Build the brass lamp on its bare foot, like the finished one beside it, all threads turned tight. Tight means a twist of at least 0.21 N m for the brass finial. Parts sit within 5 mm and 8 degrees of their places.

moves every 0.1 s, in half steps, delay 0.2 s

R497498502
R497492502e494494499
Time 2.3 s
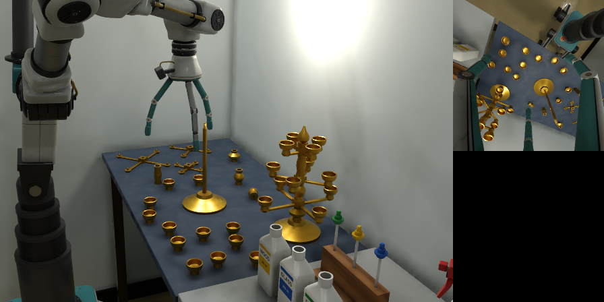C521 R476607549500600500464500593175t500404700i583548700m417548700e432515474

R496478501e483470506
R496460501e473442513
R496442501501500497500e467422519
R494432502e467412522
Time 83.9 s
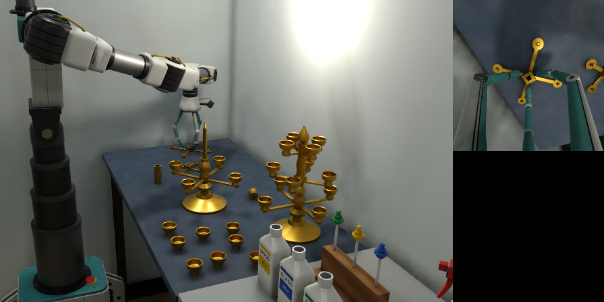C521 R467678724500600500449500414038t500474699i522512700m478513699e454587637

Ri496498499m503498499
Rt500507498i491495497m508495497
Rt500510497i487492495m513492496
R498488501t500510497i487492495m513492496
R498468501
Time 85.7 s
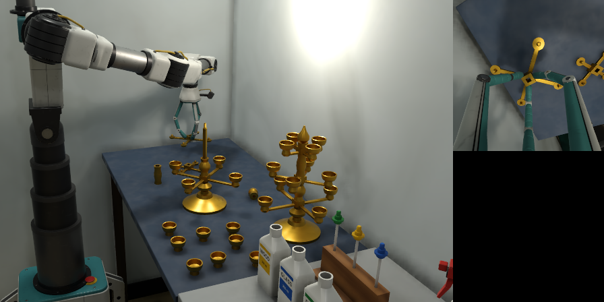C521 R467667723500600500450500413025t500481698i515509699m483510699e457583636

R545390401500480500500
R547390388500480500500e568464391
R542396377498478501500
R540402371498480501500
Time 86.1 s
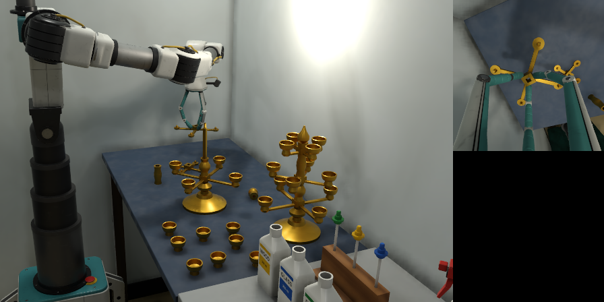C521 R474652711500600501458501409025t500481698i515509699m483510699e467577624

R537408366498480501500
R534414361497480499500
R530420359497478499500
R526424357498478501500i490494497m512490495
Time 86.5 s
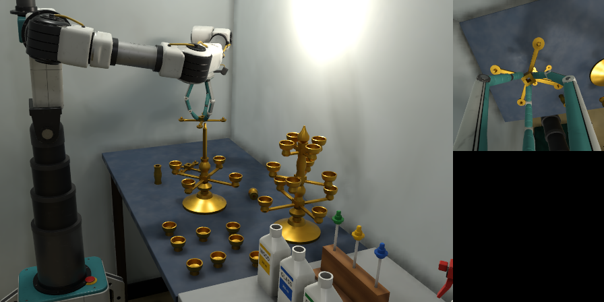C521 R481637691500600501468501405025t500481698i515509699m483510699e476572604

R524430353498478501500
R523434352498480501500
R519438349498480501500
R515442347498480501500
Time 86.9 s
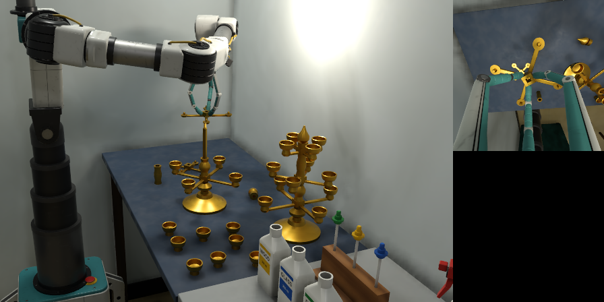C521 R486626668500600501480501402025t500480698i514509699m483510699e480567582

R511448345498480501500
R508450344497480499500
R503456343497478499500
R498460344497478499500
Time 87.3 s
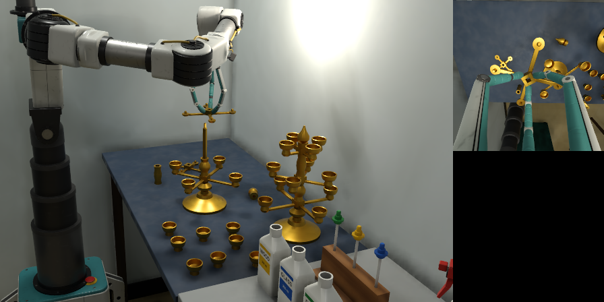C521 R488617643500600501491501400025t500480698i514509699m483510699e479563559

R493468350498480501500
R489474362498482501500
R485482386498486501500
R485488412498488501500
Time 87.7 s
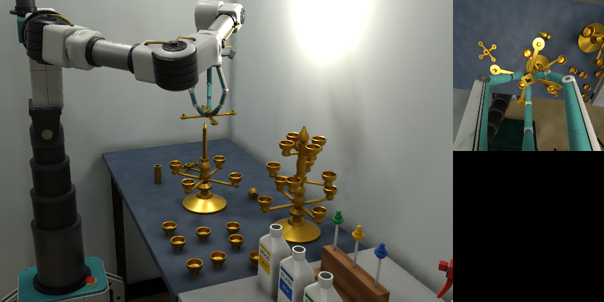C521 R489612619500600500502500400025t500480698i514509699m483510699e472560537

R489492447
R492494474
hold
hold
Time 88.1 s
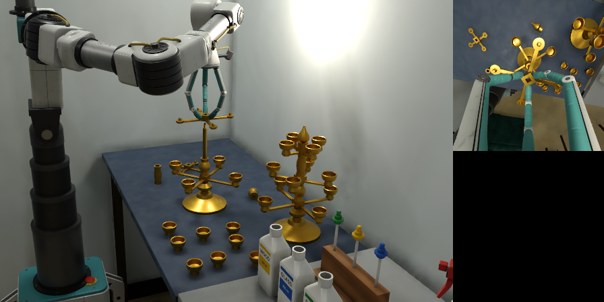C521 R487610605500600500508500400025t500480698i514509699m483510699e464559523

hold
R497504502497500502500
R497510502495498503500
R499516503
R499516503
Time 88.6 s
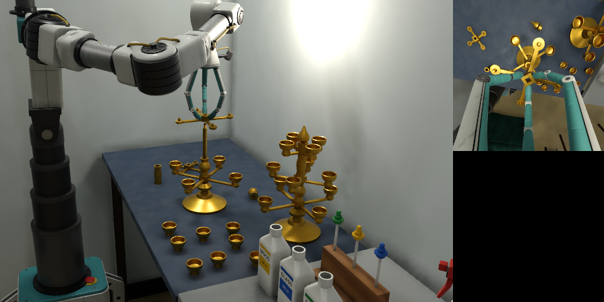C521 R487610604499600500509500400025t500480698i514509699m483510699e463559522

R498510501
hold
hold
hold
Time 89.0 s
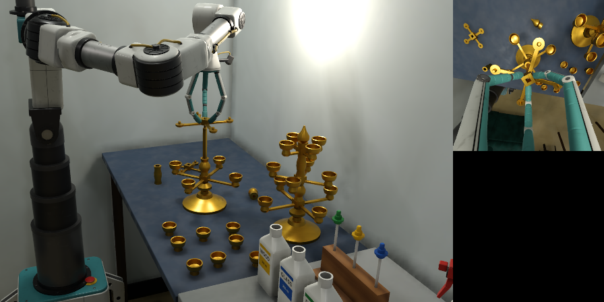C521 R487613604498600498510498400025t500480698i514509699m483510699e464560523

R497506502
R497514502500498500500
R497520502500496500500
R497524502t499508498i492494497m513490495
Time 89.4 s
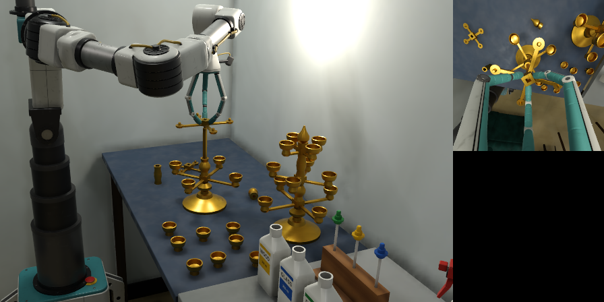C521 R487614604498600498510498400025t500480698i514509699m483510699e464560523

R497536502500496500500
R497550502
R497566502
R497578502
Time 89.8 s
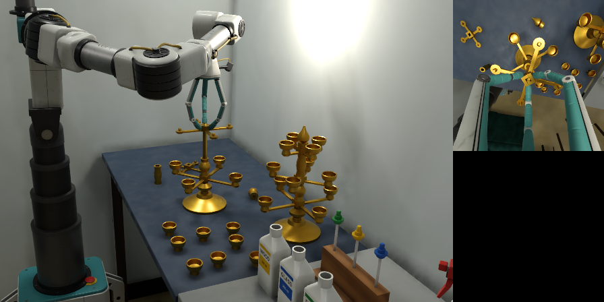C521 R487619604498600498512498401025t500480698i515508699m483510699e463562523

R497584502
R497584502
R497570502e492518495
R498554501t500507499i494495498m510492496
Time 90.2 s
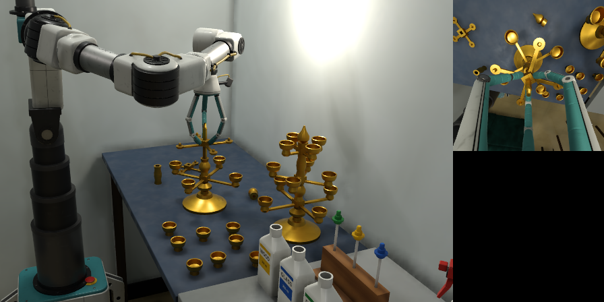C521 R487632604498600498512498401025t500480698i515508699m483510699e462566522

R497530502t500502500i498499500m503497499
Rt500499500i501500500m499500500
Ri501501500m499501500
Rt500498500i502501500m499501500
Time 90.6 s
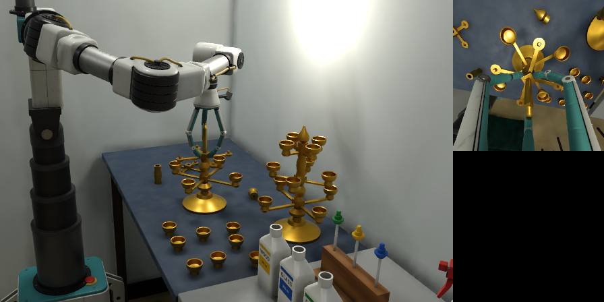C521 R487640604498600498512498401026t500480699i515509699m482510699e461568522

Rt500497500m498501500
Rt500493500i506503500m495502500
Rt500491501i507503500m494503500
Rt500491501i505503500m494503500
Rt500493502m497502501
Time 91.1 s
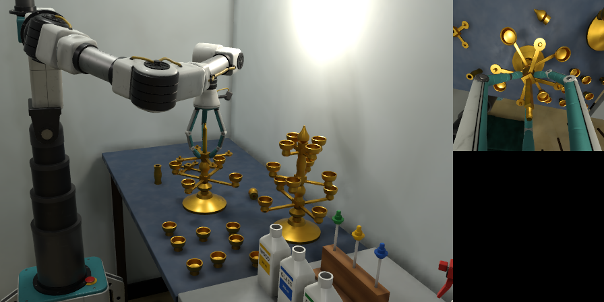C521 R487641604498600498512498401033t500477698i519511699m480512699e461568522

R498500501t500494502i501501500m500500501
Rt500498501i499499500m501500500
Rt500505499i493496498m507496498
Rt500510498i488493497m512493497
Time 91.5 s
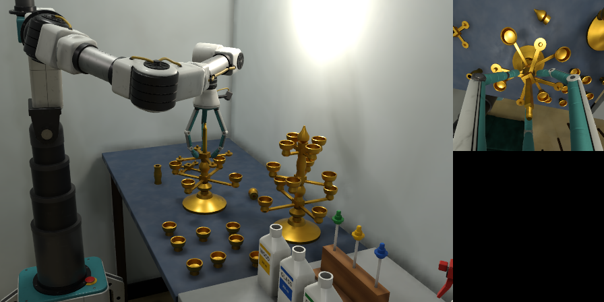C521 R487640604498600498512498401045t500470699i524514700m475515700e461568522

Rt500512497i488493496m513493496
Rt500506499i493496499m507496499
Ri495498500m504497500
R497492502t500499501i499500500m501499500
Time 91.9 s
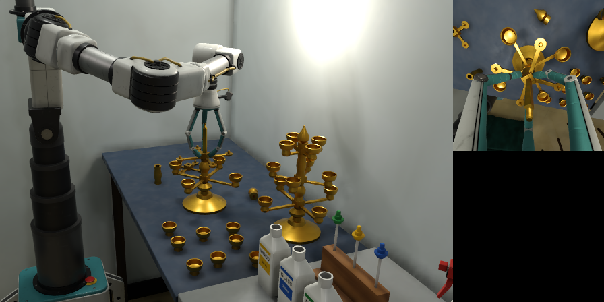C521 R487641604498600498512498401027t500479697i516509697m482510698e461568522

R497466502t500498501i499500500m500499500
R497432502i500501500m499500500
R497394502t500499500i501501500
R496370501t500497501i505503501m497502501
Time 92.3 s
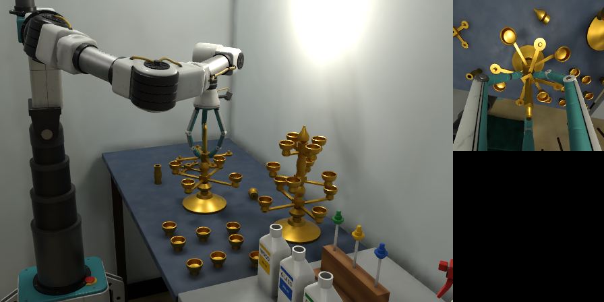C521 R487640604498600498512498401028t500478698i516509698m482511698e461568522

R489360498t500495501i507504501m495503501
R474366493t500493501i509505501m492505501
R443410471t500492500i509505500m492505500
R412466443499498498500
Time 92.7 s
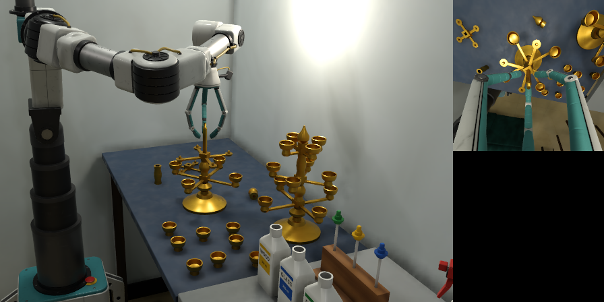C521 R487622604498600498512498401036t500474699i520512699m479512699e463563522

R403528418500496500500
R410570406500496500500
R427600402500496500500
R441616402500496500500
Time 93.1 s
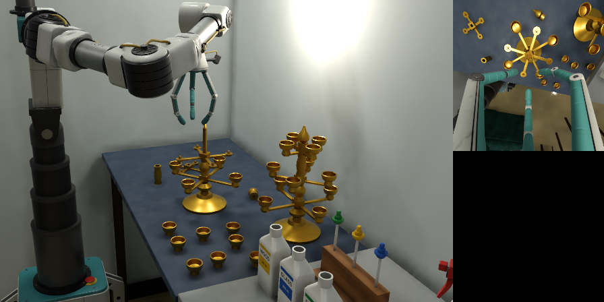C521 R476613597499600498513498401054t500466699i529517699m471517699e457559515

R454626404502496499500
R465632406502496499500
R474636409502496499500
R483638411502494499500
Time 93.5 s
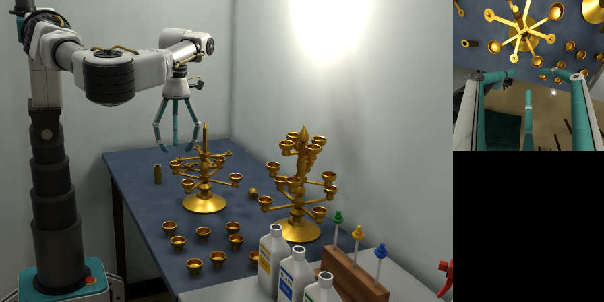C521 R466631582499600499515499401054t500466699i529517699m471517699e439559499

R491640413
R496636417501496497500
R502618430501496497500
R503592446
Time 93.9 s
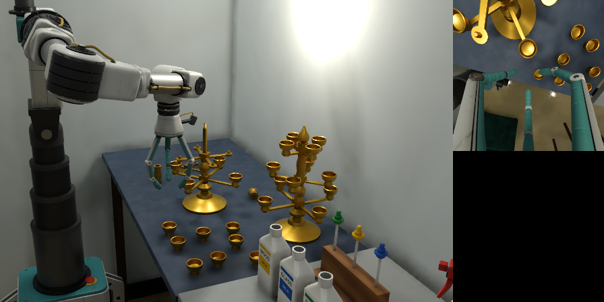C521 R463653568499600500518500402054t500466699i529517699m471517699e426556492

R503558467
hold
hold
hold
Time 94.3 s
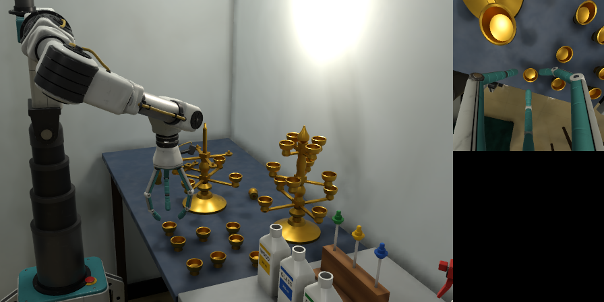C521 R464669558500600500519500402054t500466699i529517699m471517699e424556490

hold
R498498501
R498502501
R498522501
R498540504t500502500i498499500m502499500
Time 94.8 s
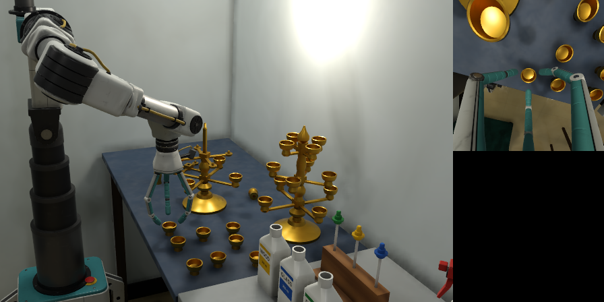C521 R464671557500600500519500402054t500466699i529517699m471517699e424556490

R497540502t500505500i496498500m504498500
R498528501
Rt500505500i496498500m504498500
Rt500504500i496498500m504498500
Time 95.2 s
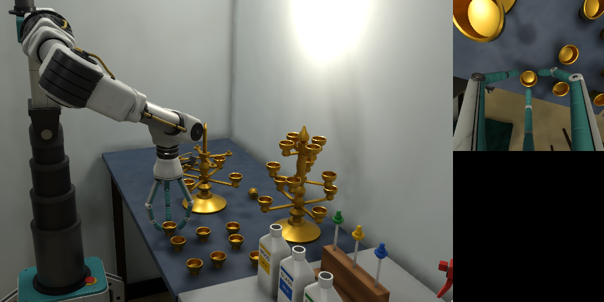C521 R464676557500600500519500402048t500470699i526515699m474515699e425558491

Rt500504500i496498500m503498500
Rt500503499i496497499m504497499
Rt500501500i499499500m501499500
Rt500501500i499499500m501499500
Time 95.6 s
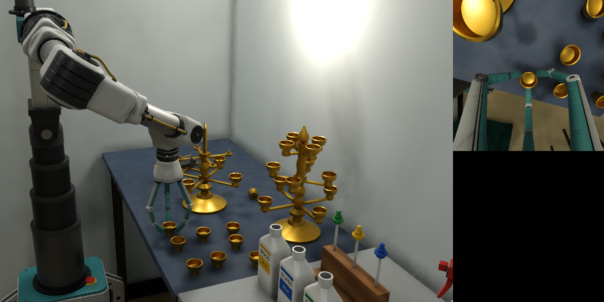C521 R464677557500600500519500402037t500475699i521513699m478513699e426558492

Rt500505499i494496499m507496499
Rt500510497i488493496m512493496
Rt500510497i487493496m513493496
R497494502m512493496
R497478502
R497458502
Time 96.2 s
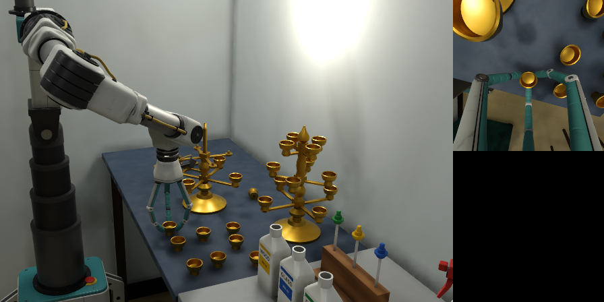C521 R464677557500600500519500402032t500478698i519511699m480512699e426558492

R498438501
R497430502
R497446499
R497468502
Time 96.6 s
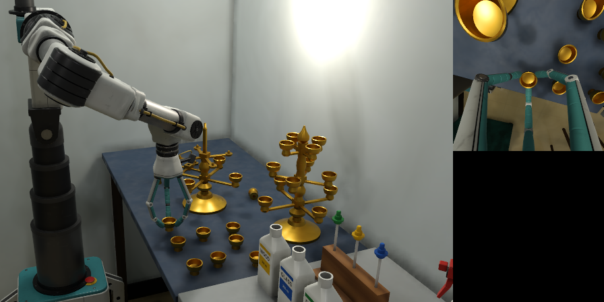C521 R464673557500600500519500402032t500478698i519511699m480512699e424557491

hold
hold
hold
hold
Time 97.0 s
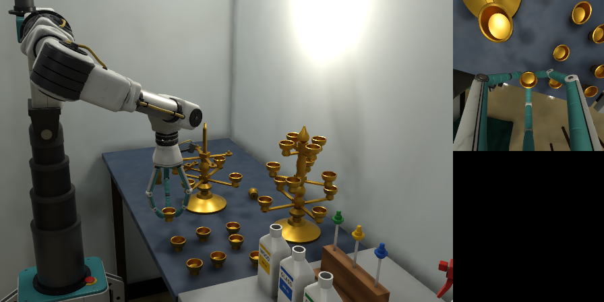C521 R464666557500600500519500402032t500478698i519511699m480512699e422554490

R499464513
R499430527
R503392553
R504374576m511492496
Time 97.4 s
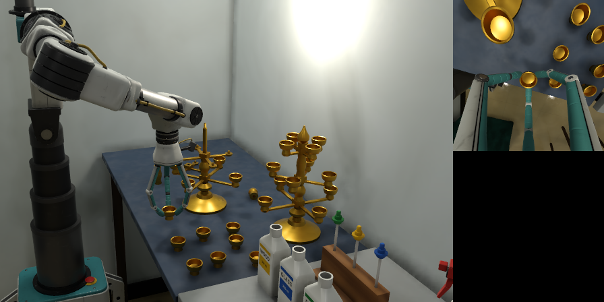C521 R464664558500600500519500402032t500478698i519511699m480512699e422554490

R506370601
R508376619e586536544
R509392635e613538567
R512410643
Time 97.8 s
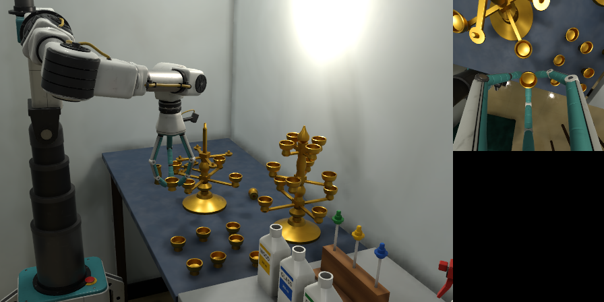C521 R466645570501600500519500402032t500478698i519511699m480511699e426555491

R509436630
R506458608
R501476571500502500500
hold
